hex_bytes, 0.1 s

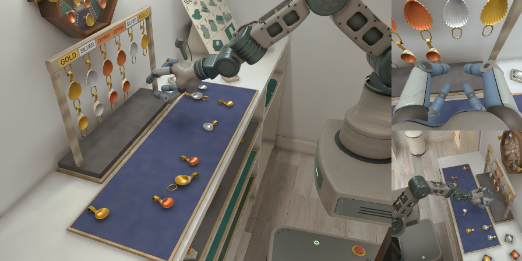R -129 498 983, -82 44 36, 57 67 48, 48, tips 0 -34 158, 33 0 157, 0 33 158, -34 0 158. Base. Camera 631, -1 57 82, 100 2 0

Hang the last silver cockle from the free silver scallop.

8688FE7DA6C67067D1B34800800800800800800800800800800800800800800800
